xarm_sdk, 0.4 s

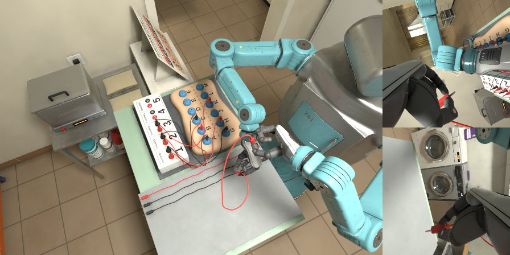R 507 -27 1066, 60 0 -80, 0 100 0, 0, tips 9 37 123, 18 56 125, 7 45 63. L 486 -49 1273, 64 -61 -47, 69 73 -1, 2, tips 18 -34 106, 19 -56 107, 7 -45 63. Base. Camera 757 87 1896, -22 -39 -89, -83 56 -3
right.set_servo_cartesian([506.5, -26.8, 1065.8, -179.9, 37.0, 179.8])
right.set_gripper_position(0)
right.move_thumb(8.8, 36.6, 123.3)
right.move_index(17.7, 55.5, 125.2)
right.move_middle(6.7, 44.6, 62.6)
left.set_servo_cartesian([486.3, -49.4, 1273.0, -179.3, 62.2, 137.3])
left.set_gripper_position(14)
left.move_thumb(18.1, -34.2, 106.4)
left.move_index(18.7, -56.5, 107.0)
left.move_middle(6.6, -45.2, 62.8)
base.move(0.0, 0.0, 0.0)

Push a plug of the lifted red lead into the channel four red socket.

right.set_servo_cartesian([506.3, -26.2, 1003.1, -180.1, 37.1, 179.8])
right.move_thumb(16.9, 57.2, 115.8)
right.move_index(20.0, 35.0, 115.5)
right.move_middle(6.7, 44.7, 62.5)
left.set_servo_cartesian([483.1, -30.0, 1331.1, -179.5, 59.7, 144.0])
left.set_gripper_position(4)
left.move_thumb(19.1, -44.9, 101.3)
left.move_index(21.4, -45.6, 99.9)
left.move_middle(6.6, -44.9, 62.8)
